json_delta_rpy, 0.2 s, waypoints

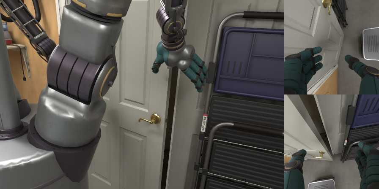R 571 -352 1269, 70 -4 -71, -15 -98 -9, 202, tips 0 -119 232, 37 117 234, 0 116 235, -37 116 235. L 575 163 1065, 36 -37 -85, -92 -1 -39, 92, tips 0 69 232, 37 -51 235, 0 -51 235, -37 -51 235. Camera -371 -473 1515, 89 28 -35, 32 -95 4

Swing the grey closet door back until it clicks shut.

{"right": {"position": {"x": -27.5, "y": -77.0, "z": -1.3}, "rotation": {"roll": -0.5, "pitch": 0.1, "yaw": -8.9}, "thumb": {"thumb_x": 0.0, "thumb_y": 0.3, "thumb_z": 0.1}, "index": {"index_x": 0.0, "index_y": -0.8, "index_z": 0.5}, "middle": {"middle_x": 0.0, "middle_y": -0.1, "middle_z": 0.0}, "ring": {"ring_x": 0.0, "ring_y": -0.1, "ring_z": 0.0}}, "left": {"position": {"x": 1.3, "y": -101.3, "z": -22.7}, "rotation": {"roll": 2.1, "pitch": -6.3, "yaw": -11.8}, "grip": 0.27, "thumb": {"thumb_x": 0.0, "thumb_y": -19.1, "thumb_z": 0.0}, "index": {"index_x": 0.0, "index_y": 19.5, "index_z": 0.0}, "middle": {"middle_x": 0.0, "middle_y": 19.5, "middle_z": 0.0}, "ring": {"ring_x": 0.0, "ring_y": 19.5, "ring_z": 0.0}}}
